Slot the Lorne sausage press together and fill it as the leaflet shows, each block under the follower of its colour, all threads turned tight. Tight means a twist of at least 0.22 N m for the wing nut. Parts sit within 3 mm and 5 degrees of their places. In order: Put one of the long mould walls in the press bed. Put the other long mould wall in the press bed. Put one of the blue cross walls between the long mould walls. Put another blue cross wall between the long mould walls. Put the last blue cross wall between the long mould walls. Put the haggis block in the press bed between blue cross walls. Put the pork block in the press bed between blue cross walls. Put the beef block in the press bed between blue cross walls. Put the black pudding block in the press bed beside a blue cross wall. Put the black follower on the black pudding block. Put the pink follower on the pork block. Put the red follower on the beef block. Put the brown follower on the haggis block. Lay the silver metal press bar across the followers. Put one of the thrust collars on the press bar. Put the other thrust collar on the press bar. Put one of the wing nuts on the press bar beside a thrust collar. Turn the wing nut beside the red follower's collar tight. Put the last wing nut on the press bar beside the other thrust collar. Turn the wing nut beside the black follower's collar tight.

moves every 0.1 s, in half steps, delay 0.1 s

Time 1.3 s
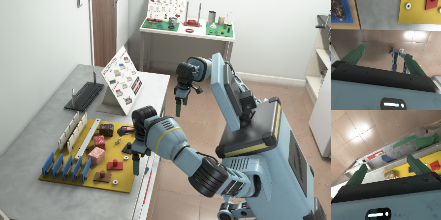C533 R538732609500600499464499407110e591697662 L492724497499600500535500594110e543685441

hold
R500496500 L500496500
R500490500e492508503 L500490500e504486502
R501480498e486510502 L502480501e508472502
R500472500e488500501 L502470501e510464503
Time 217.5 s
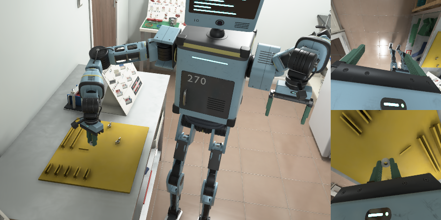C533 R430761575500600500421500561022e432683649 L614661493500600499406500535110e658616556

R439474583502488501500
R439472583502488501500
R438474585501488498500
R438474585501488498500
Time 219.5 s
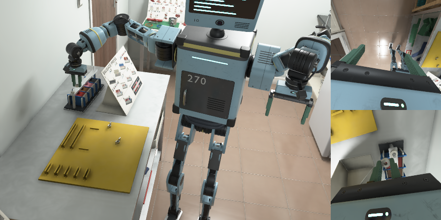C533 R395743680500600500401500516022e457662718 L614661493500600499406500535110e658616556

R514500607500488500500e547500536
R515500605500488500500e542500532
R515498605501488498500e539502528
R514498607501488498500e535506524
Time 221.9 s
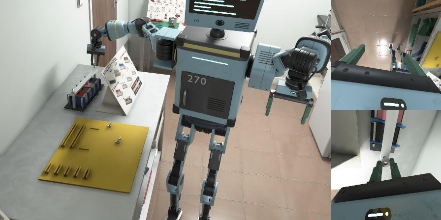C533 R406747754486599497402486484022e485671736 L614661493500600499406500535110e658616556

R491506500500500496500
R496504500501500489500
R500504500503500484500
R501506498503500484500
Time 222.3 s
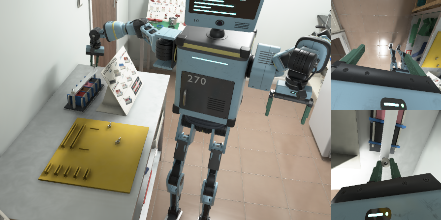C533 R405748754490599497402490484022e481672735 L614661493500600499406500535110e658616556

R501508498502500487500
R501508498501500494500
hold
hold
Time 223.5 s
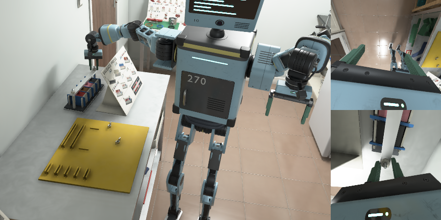C533 R405755754500600499401500484032e475676731 L614661493500600499406500535110e658616556

R501496503
R501474503
R501450498
R497444483
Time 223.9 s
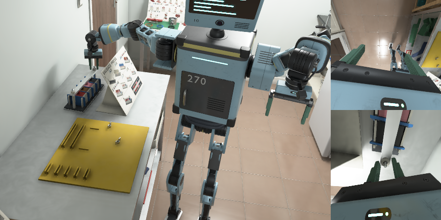C533 R405752754500600499401500484032e475674732 L614661493500600499406500535110e658616556

R493450465500502500507e509470504
R487472436500506500500e504478502
R482492411500510500500e495480497
R477500397500510500500e485484490
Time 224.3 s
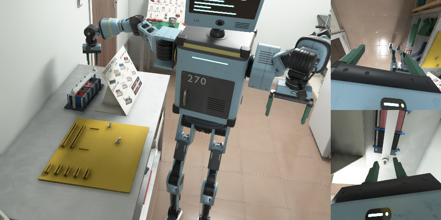C533 R404742746500600499401500486039e477667733 L614661493500600499406500535110e658616556

R478500395500510500500e479486488
R479502394500510500500e472488484
R479502394500510500500e469490480
R479502394499510502500e465494476
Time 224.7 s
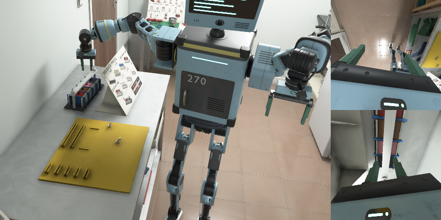C533 R399742723500600500400500494039e472664730 L614661493500600499406500535110e658616556

R478500395499512502500e461496474
R478500395500512500500e457498470
R478500395500510500500e454502466
R479502394500510500500e454504462
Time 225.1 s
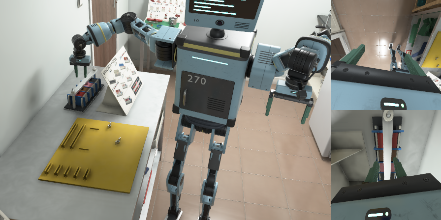C533 R395742700500600500400500503039e464662724 L614661493500600499406500535110e658616556

R479500394499510502500e454506457
R485502395499510502500e455508455
R493506396500510500500e458510455
R510510398500510500500e467510463
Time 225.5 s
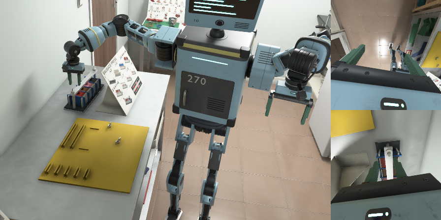C533 R391742676500600500401500511039e453664715 L614662493500600499406501535110e658616556

R532518404500510500500
R551522414499512502500
R569526425499512502500
R577528431498510499500
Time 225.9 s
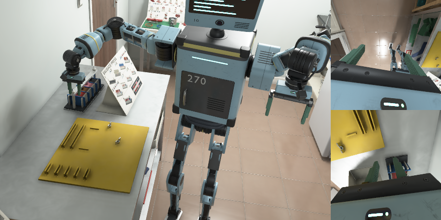C533 R397746655500600500402500519039e447665708 L614661493500600499406500535110e658616556

R577530433498510499500
R577532433500510500500e484512479
R578530432500510500500e480516472
R577530433500510500500e477514464
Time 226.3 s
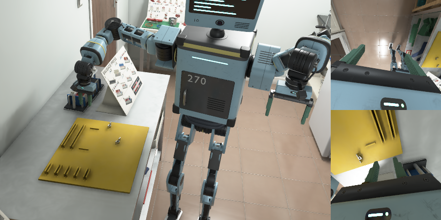C533 R414752640500600500404500527039e444666704 L614661493500600499406500535110e658616556

R578532436500510500500e475516456
R577530433498510499500
R578528432498510499500
R579532434500510500500
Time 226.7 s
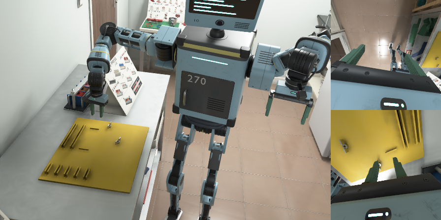C533 R432759625500600500406500534039e439670694 L614661493500600499406500535110e658616556

R577530433500510500500
R577528433498510499500
R576528437498510499500
R561522448500508500500
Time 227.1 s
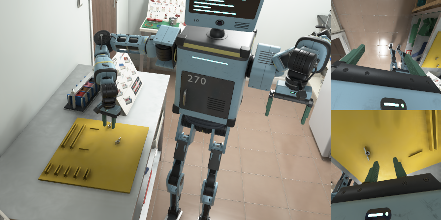C533 R449766611500600500409500541039e433676678 L614661493500600499406500535110e658616556

R543516463
R522508482500502500500
R507502495
R500500500
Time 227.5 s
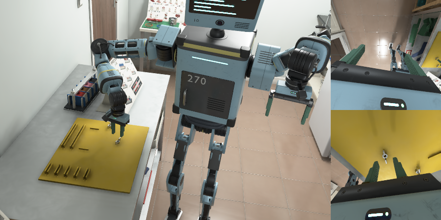C533 R459769602500600501411500545039e432682666 L614661493500600499406500535110e658616556

hold
hold
hold
R500518500498500499500
R503538499
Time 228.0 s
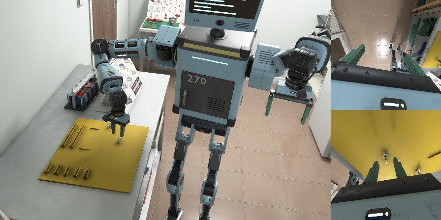C533 R459769602500600500411500545039e432682666 L614661493500600499406500535110e658616556

R502546501e499510479
R501542498
R499536497
R500530500
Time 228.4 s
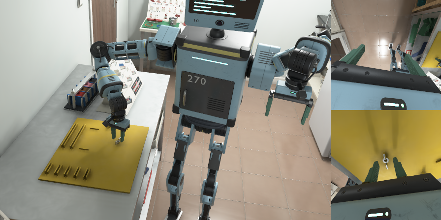C533 R460778602501600500411501545039e432684663 L614662493500600499406500535110e658616556

R499518502
hold
hold
R500498500500500500461
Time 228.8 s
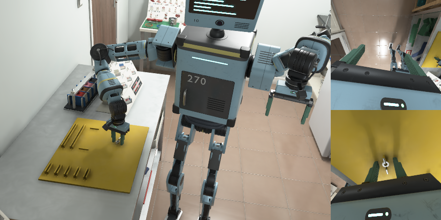C533 R459783602501600500411501545039e432686661 L614661493500600499406500535110e658616556

hold
R500500500
hold
hold
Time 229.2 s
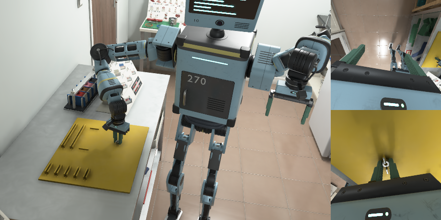C533 R459782602501600500411501545017e432686661 L614661493500600499406500535110e658616556

hold
R500496500
R496476504
R486452511
R463440529
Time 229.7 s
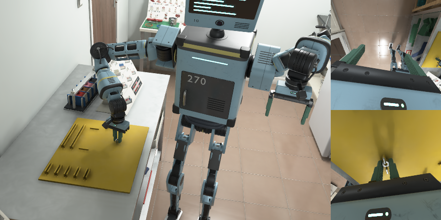C533 R459779603501600499411501545017e432685663 L614661493500600499406500535110e658616556

R441442547
R431442555
R427442558
R427442558
